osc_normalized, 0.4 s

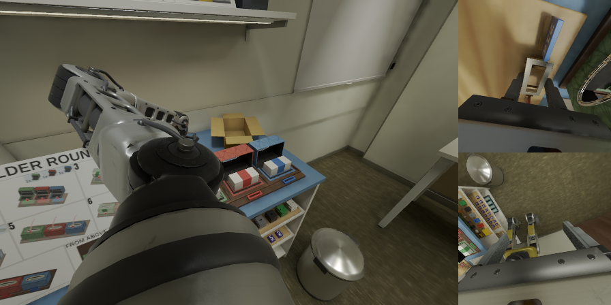R 338 -221 429, 0 0 -100, 0 -100 0, 110. L 8 638 29, -26 -10 -96, 17 -98 6, 43. Base. Head 72 35. Camera 68 84 475, 26 77 -58, 95 -31 0

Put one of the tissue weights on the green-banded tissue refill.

[0.000, 0.000, 0.000, 0.000, 0.000, 0.000, -1.00, 0.048, -0.126, 0.453, 0.000, 0.000, 0.000, 0.40, 0.000, 0.000, 0.000, 0.000, 0.000]
